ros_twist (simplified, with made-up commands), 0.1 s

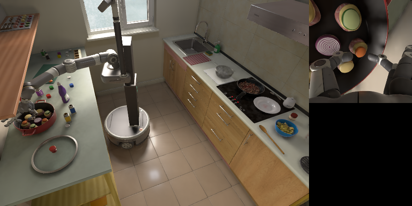R 679 629 62, 34 31 -89, 60 65 45, 40, tips 0 -33 158, 30 123 158, 0 31 160, -30 125 157. Base. Camera -294 1589 1122, -3 -73 -68, -100 4 0

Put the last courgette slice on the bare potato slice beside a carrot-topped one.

twist: {linear: {x: 0.002, y: -0.145, z: 0.063}, angular: {x: 0.07, y: -0.17, z: -0.21}}
gripper: {position: 0.040}
thumb: {thumb_x: 0.000, thumb_y: 0.000, thumb_z: 0.000}
index: {index_x: 0.000, index_y: 0.000, index_z: 0.000}
middle: {middle_x: 0.000, middle_y: 0.000, middle_z: 0.000}
ring: {ring_x: 0.000, ring_y: 0.000, ring_z: 0.000}
cmd_vel: {linear: {x: 0.000, y: 0.000}, angular: {z: 0.00}}
